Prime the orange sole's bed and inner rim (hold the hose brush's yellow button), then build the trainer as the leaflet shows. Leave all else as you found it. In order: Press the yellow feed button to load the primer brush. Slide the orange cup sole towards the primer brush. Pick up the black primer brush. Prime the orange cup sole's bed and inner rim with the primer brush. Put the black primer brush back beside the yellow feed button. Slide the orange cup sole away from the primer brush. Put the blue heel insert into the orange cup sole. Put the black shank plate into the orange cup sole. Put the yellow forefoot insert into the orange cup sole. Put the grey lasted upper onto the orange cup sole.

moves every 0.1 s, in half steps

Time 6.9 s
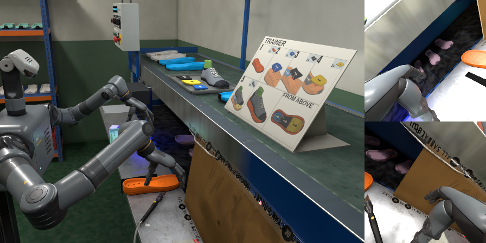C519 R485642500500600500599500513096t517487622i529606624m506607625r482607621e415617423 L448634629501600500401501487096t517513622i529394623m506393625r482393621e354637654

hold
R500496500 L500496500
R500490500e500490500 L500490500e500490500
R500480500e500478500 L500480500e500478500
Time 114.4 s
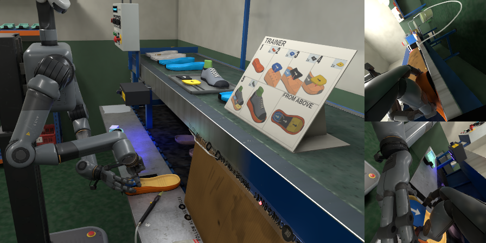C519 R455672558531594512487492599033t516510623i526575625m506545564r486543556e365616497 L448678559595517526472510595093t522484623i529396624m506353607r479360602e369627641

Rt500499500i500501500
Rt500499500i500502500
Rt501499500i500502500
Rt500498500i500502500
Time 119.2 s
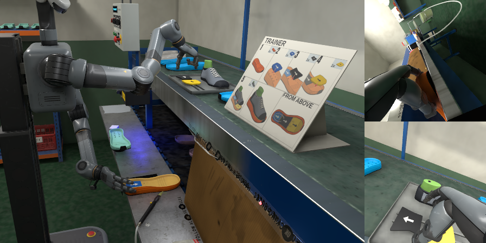C519 R506568654491596526598504518053t516498624i528593625m506544575r487541566e458566562 L448678559595517526472510595093t522484623i529396624m506353607r479360602e369626641

hold
hold
hold
hold
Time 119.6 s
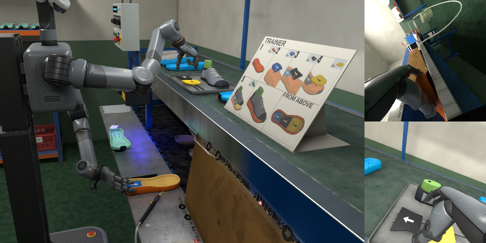C519 R506568654491596526598504518053t516498624i528593625m506544575r487541566e458567562 L448678559595517526472510595093t522484623i529396624m506353607r479360602e369626641

R495510516t500501500e500494502
R488522535e500484506
R482530547e499480512
R481532551e495480522
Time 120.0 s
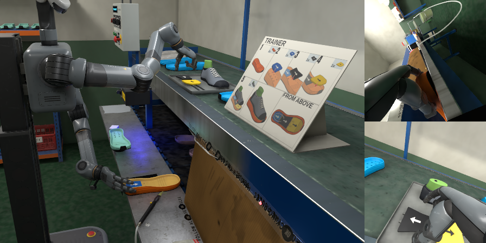C519 R504572661491596526598504518052t516499624i528593625m506544575r487541566e458564564 L448678559595517526472510595093t522484623i529396624m506353607r479360602e369626641

R484538543
R489538529
R495538512
R498532502
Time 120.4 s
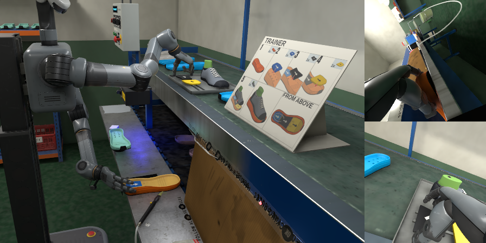C519 R501580667491596526598504518052t516499624i528593625m506544575r487541566e456565567 L448678559595517526472510595093t522484623i529396624m506353607r479360602e369627641

R500520498
hold
hold
Rt500503500i500498500
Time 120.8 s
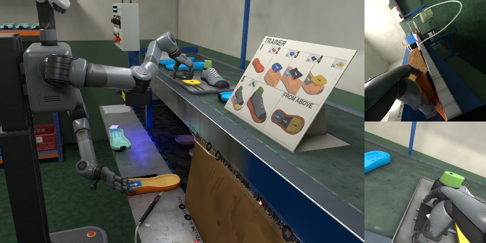C519 R501582667491596526598504518052t517500624i528593625m506544575r487541566e456566566 L448678559595517526472510595093t522484623i529396624m506353607r479360602e369626641

Rt500505500i499496500
Ri499496500
Rt500505500i500496500
Rt500505500i500496500
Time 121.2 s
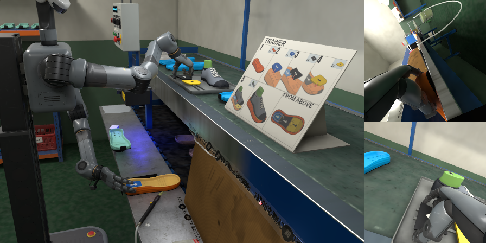C519 R501582667491596526598504518046t517503624i527589625m506544575r487541566e456566566 L448678559595517526472510595093t522484623i529396624m506353607r479360602e369626641

Rt500505500i500496500
Rt500505500i500495500
hold
Rt500507500i500494500m500500499
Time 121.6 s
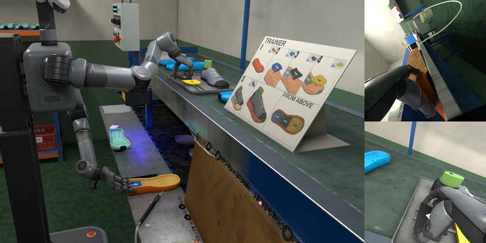C519 R501582667491596526598504518042t517505623i527585625m506544575r487541566e456566566 L448678559595517526472510595093t522484623i529396624m506353607r479360602e369626641

Rt500515500i499487499m500500497r500500497
R500498502t501521499i499481498
R500484500t501521499m500500497r500500497
R498468496t502521498i498480497m500500497r500500497
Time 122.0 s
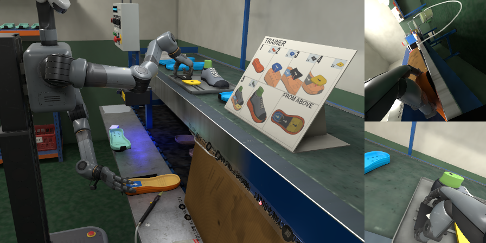C519 R501581667491596526598504518040t515507624i527584625m506544572r487541563e456566567 L448678559595517526472510595093t522484623i529396624m506353607r479360602e369627641

R481462473502504500500m500500497e517488473
R461468446502508500500m500500497r500500497e527496445
R446480425502510498500e525518433
R439490413502512500500t504521499m500500497r500501497e516534431
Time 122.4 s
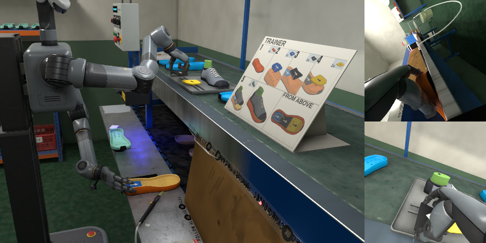C519 R494575657494596528599503513039t515508623i527584625m506544568r487541560e461566557 L448678559595517526472510595093t522484623i529396624m506353607r479360602e369627641

R435494413500512500500e511536435
R436494415500512500500m500500497r500501498e505534442
R435496413500512500500e498542452
R437498411500514500500e492546456
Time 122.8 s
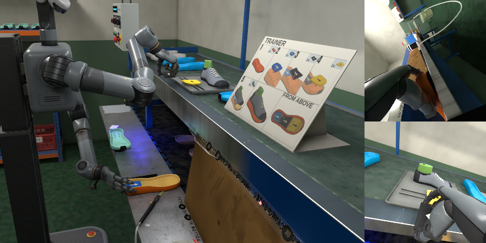C519 R480574639497595530600502504039t516507624i527584625m506544565r487542557e462574544 L448678559595517526472510595093t522484623i529396624m506353607r479360602e369627641

R443510411502516500500m500501499r500501499e491542450
R451526410504520500500e496524428
R470550417506522500500e490528418
R488572427508524498500e478540417
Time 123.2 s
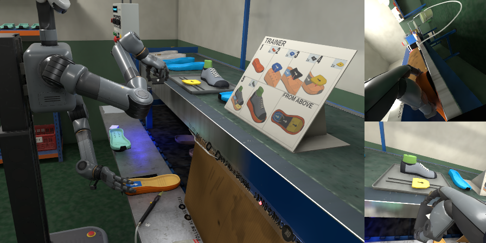C519 R471579620503594534600501490040t516507624i527584625m506545564r486543556e460582530 L448678559595517526472510596093t522484623i529396624m506353607r479360602e369627641

R503588436510526497500e468548418
R511592445512526495500e462544422
R513592449512526495500e458540426
R513594449510526495500e454536430
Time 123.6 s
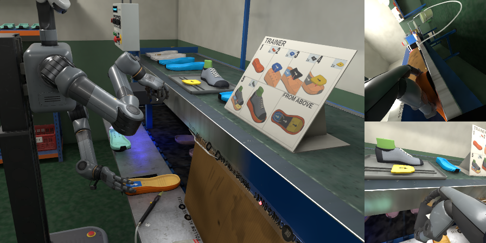C519 R473598608513590541596499471040t516507624i527584625m506545564r486543556e452591513 L448678559595517526472510596093t522484623i529396624m506353607r479360602e369627641

R513594447510526495500e451530434
R513594447510526495500e449526439
R511594447510528497500t504521498e451526448
R507592448510532497500e452526460
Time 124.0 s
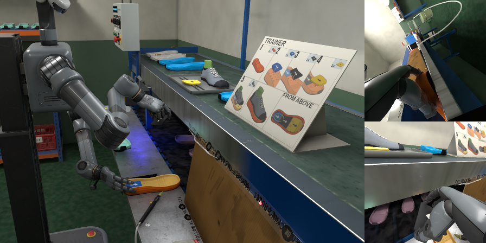C519 R476618597524586544588500453040t516507624i527584625m506545564r486543556e441597500 L448678559595517526472510595093t522484623i529396624m506353607r479360602e369627641

R503588448508534500500e455526472
R499584450506536500500e459526482
R497580450504538502500e461528490
R496574452502538502500e462532498
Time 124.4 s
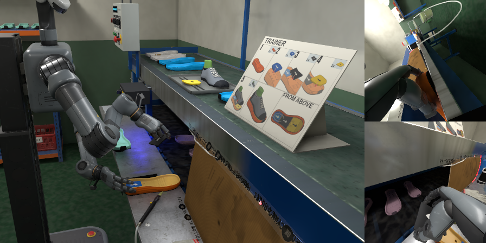C519 R477636586536584541572503431040t517507624i527584625m506545564r486543556e432603495 L448678559595517526472510595093t522484623i529396624m506353607r479360602e369626641

R492570454500536504500e448542505
R490566454500536504500e433552512
R490564454500538504500e423554518
R492564454500538504500e421552524
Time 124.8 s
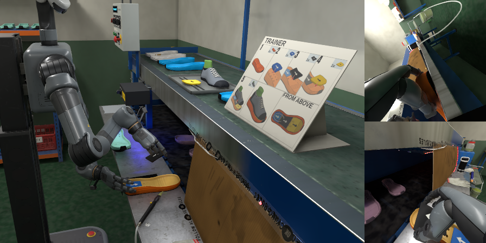C519 R475651576543585531551505414040t517507624i527584625m506545564r486543556e418613497 L448678559595517526472510595093t522484623i529396624m506353607r479360602e369626641

R492564456500538504500e421546528
R492562458500536504500e426540532
R492552464500530502500e437530529
R493538474500522502500e451520525
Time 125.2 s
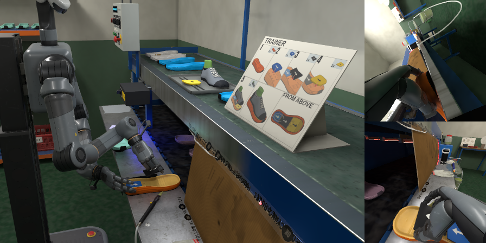C519 R474664567547586519527507404040t517507624i527584625m506545564r486543556e403622503 L448678559595517526472510595093t522484623i529396624m506353607r479360602e369627641

R495520486500512502500e473510515
hold
hold
R502500500
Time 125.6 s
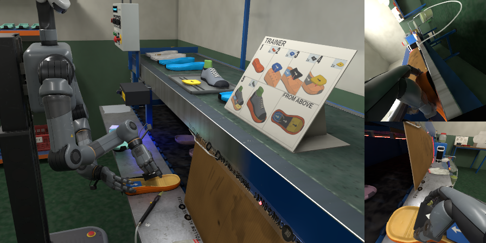C519 R473666565547586517522507403040t517507624i527584625m506545564r486543556e399623505 L448678559595517526472510595093t522484623i529396624m506353607r479360602e369626641

hold
hold
hold
R500514496502498498500e482502501
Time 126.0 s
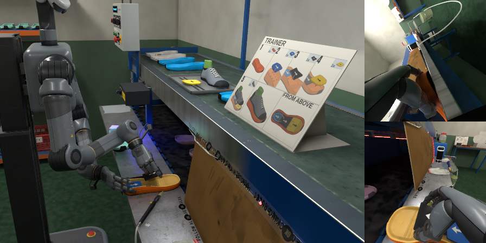C519 R473666565547586517522507403040t517507624i527584625m506545564r486543556e399623505 L448678559595517526472510595093t522484623i529396624m506353607r479360602e369626641

R500530494504496498500e466506502
R498536494504496498500e462506506
R500530494502496498500e466506510
R498524496
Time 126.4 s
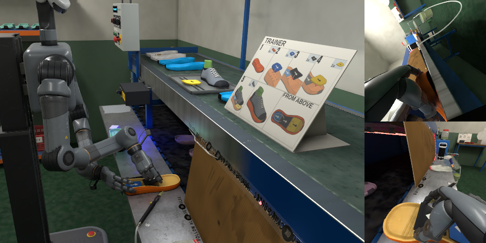C519 R473673564548585520525509404040t517507624i527584625m506545564r486543556e392624506 L448678559595517526472510595093t522484623i529396624m506353607r479360602e369626641

R494518498
R492510496
R490504497
R490504497
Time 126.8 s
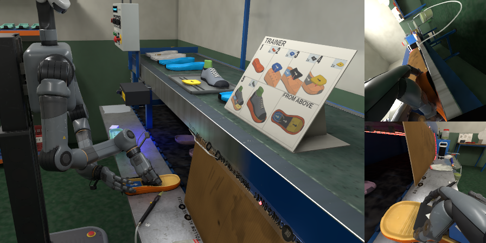C519 R472675563549585520525509404040t517507624i527583625m506545564r486543556e391624506 L448678559595517526472510596093t522484623i529396624m506353607r479360602e369627641

hold
hold
hold
Rt502511500i499490500
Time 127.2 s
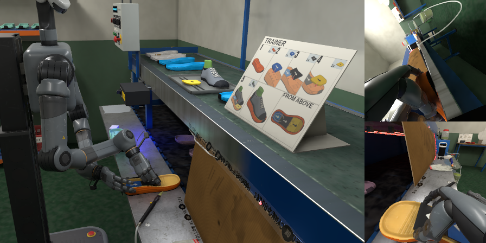C519 R472675563549585520525508404040t517507624i527583625m506545564r486543556e390624506 L448678559595517526472510596093t522484623i529396624m506353607r479360602e369627641

R498504498t500501500i500499500
Rt500499500i500501500
Rt500499500i500502500
Rt500499500i500503500
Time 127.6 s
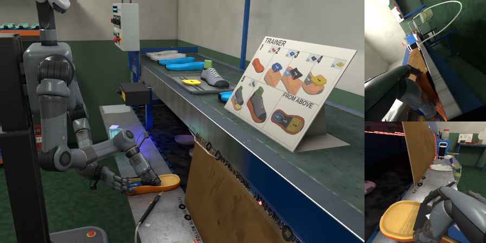C519 R472675563549585520526509404043t517504624i527584625m506545564r486543556e390624506 L448678559595517526472510596093t522484623i529396624m506353607r479360602e369627641

Rt500499500i500504500
Rt500492500i501512500m500499504r500499504
Rt501488500i502517500m500499507r500499505
Rt500492500i501518499m500499507r500499505
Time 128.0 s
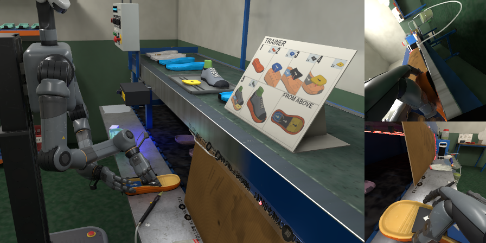C519 R471675563548585520525509404057t517496624i528596625m506544568r487542560e390624506 L448678559595517526472510596093t522484623i529396623m506353607r479360602e369627641

Rt500499500i500503500m500500506r500499505
R500498500i500496500m500500504r500499505
Rr500499504
R500488500m500500502
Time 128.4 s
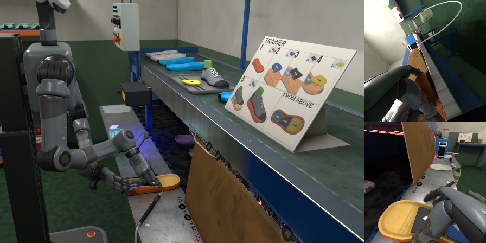C519 R471675563548585520525509404059t517495624i528598625m506543574r487541566e390624506 L448678559595517526472510596093t522484623i529396623m506353607r479360602e369627641

R500468500
R502450506498494502500
R507438512494484502500
R513434519490474505500e529494486
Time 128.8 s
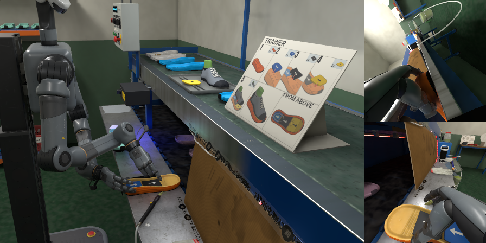C519 R472665564546586522530508405059t517495624i528598625m506543575r487540567e391624505 L448678559595517526472510596093t522484623i529396623m506353607r479360602e369627641

R515440523488468505500e539492484
R515444525486466505500e541490486
R515444525486464507500
R515444525486464507500
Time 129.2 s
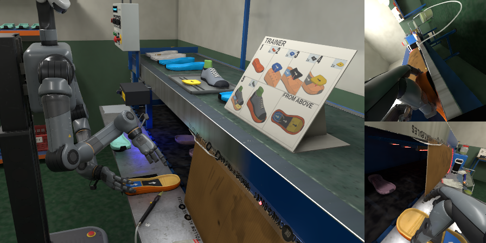C519 R475653569537590524553501415059t517495624i528598625m506543575r487540567e399622502 L448678559595517526472510596093t522484623i529396623m506353607r479360602e369626641

R515444525486464505500
R515440527486464505500
R513438527488466507500e550486499
R511434527488466507500e554484501
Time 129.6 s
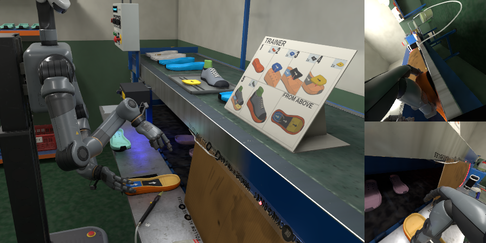C519 R477640575527594523574496432059t517495624i528598625m506543575r487540567e409619502 L448678559595517526472510596093t522484623i529396623m506353607r479360602e369626641

R511428527486464507500
R510420530486464505500
R506412532488466505500
R501418528490470505500e557482527
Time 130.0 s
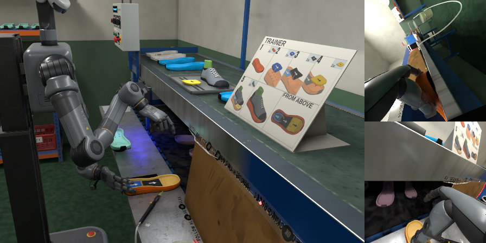C519 R479623581517597519589493455059t517495624i528598625m506543575r487540567e421616505 L448678559595517526472510596093t522484623i529396623m506353607r479360602e369627641

R499434520492480504500
R499448512494486502500
R499452516496486502500e546472508
R497448520496484502500e598402465
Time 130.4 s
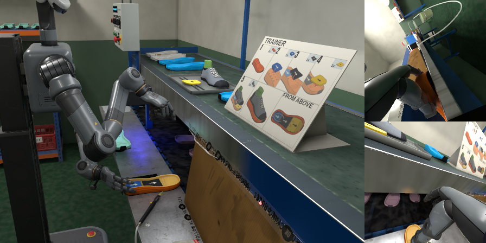C519 R478611585512598516594493468059t517495624i528598625m506543575r487540567e431612509 L448678559595517526472510596093t522484623i529396623m506353607r479360602e369627641

R495428520494482502500e627342447
R495410518492480504500e611336470
R491398524492478506500e580362498
R491392528490476507500e559382515
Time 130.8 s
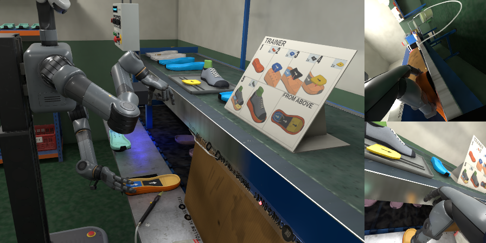C519 R477593589508599512598494482059t517495624i528598625m506543575r487540567e454581503 L448678559595517526472510595093t522484623i529396623m506353607r479360602e369627641

R502394536490474507500e545394526
R516404543492474506500e536398528
R537422556492476504500e528396533
R558442567494480502500e520402535
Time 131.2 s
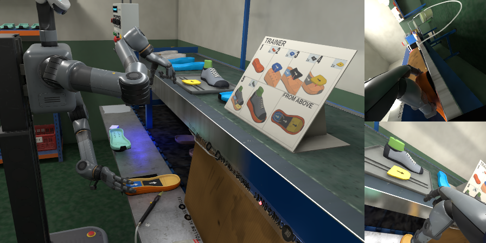C519 R480573598503600505600497501059t517495624i528598625m506543575r487540567e462558509 L448678559595517526472510595093t522484623i529396623m506353607r479360602e369628642

R574464572496484502500e514424543
R584484572498488502500e513458557
R586496572498490502500e513486563
R588500570498492500500e512496569
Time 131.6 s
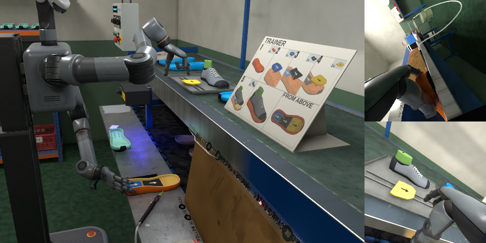C519 R497567613500600502599500511059t517495624i528598625m506543575r487540567e465546521 L448678559595517526472510595093t522484623i529396623m506353607r479360602e369626641

R586500570498492498500e508494574 Le498502500
R580500566498492498500e502488572
R563500553500494500500e499494562
R546500536500496500500
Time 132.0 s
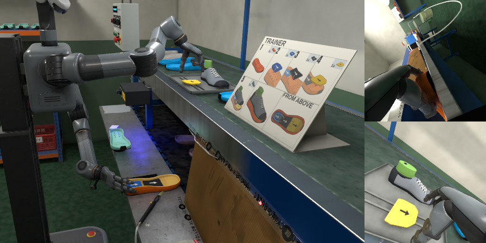C519 R513566627499600500599501516059t517495624i528598625m506543575r487540567e466544537 L448678559595517526472510595093t522484623i529396623m506353607r479360602e369627641

R525504515500498498500
hold
R502502500
hold
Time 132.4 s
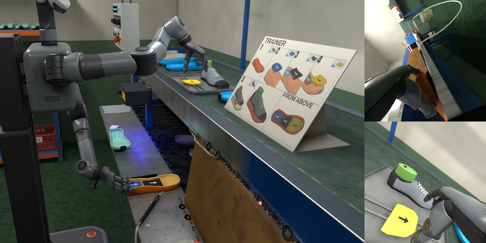C519 R516566629500600500599500517059t517495624i528598625m506543575r487540567e466544540 L448678559595517526472510595093t522484623i529396623m506353607r479360602e369627641

hold
hold
R500502500
hold
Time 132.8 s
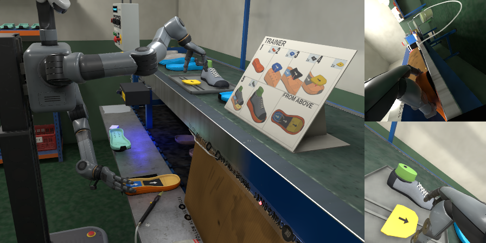C519 R516566629500600500599500517059t517495624i528598625m506543575r487540567e466544540 L448678559595517526472510595093t522484623i529396623m506353607r479360602e369627641

hold
hold
R498514502t500501500i500499500
R494530504500498500500
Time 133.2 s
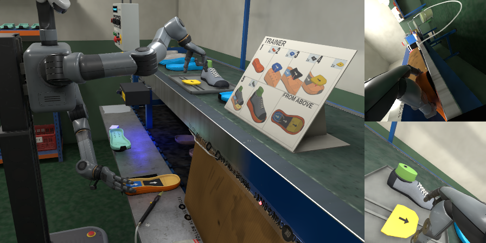C519 R516568629500600500599500517058t517495624i528597625m506543575r487540567e466544540 L448678559595517526472510595093t522484623i529396623m506353607r479360602e369627641

R492542506
R494546506500498500500
R494546504
R496538502
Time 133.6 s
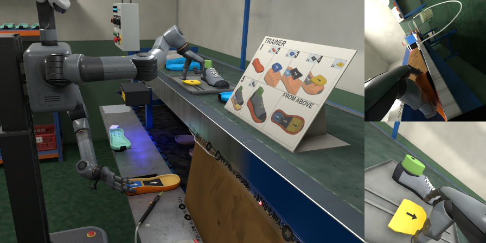C519 R515577631500600500598500519057t517496624i528597625m506543575r487540567e466549539 L448678559595517526472510595093t522484623i529396623m506353607r479360602e369627641

R498532500
R500526500
R500516500
R500506500
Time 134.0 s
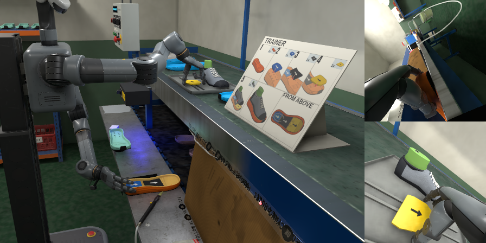C519 R514582631500600500598500518057t517496624i528597625m506543575r487540567e466552538 L448678559595517526472510595093t522484623i529396623m506353607r479360602e369627641

hold
hold
Rt500504500i500494500
hold
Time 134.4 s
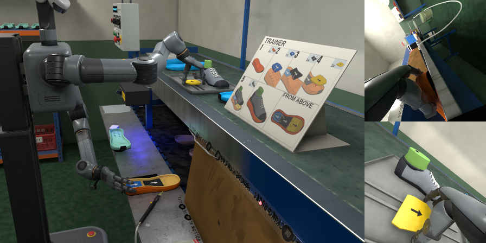C519 R514582631500600500598500518056t517496624i528595625m506543575r487540567e466552539 L448678559595517526472510595093t522484623i529396623m506353607r479360602e369627641

Ri500494500
Rt500505500i499494500
Rt500506500i499494500
Ri499494500
